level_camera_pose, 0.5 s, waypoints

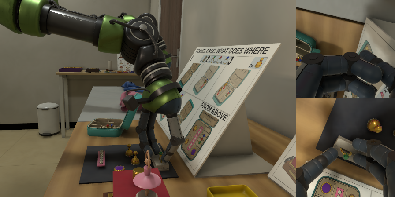R 29 202 444, 0 100 0, -68 0 73, 19, tips 0 -19 146, 12 17 147, -12 17 147. L 20 133 796, -18 96 -23, 95 23 21, 0, tips 0 28 145, 12 22 98, -12 22 97. Base. Camera 1040, 1 20 98, 100 -3 0
R507550361500600500432500573019t500500500i500500500m500500500 L505533449482596477595523521000t500500500i500500500m500500500 B500500500

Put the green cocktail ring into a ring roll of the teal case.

R507550361500600500432500573008t500508500m500490497 L505533449482596477595523521001t500499500m500500501
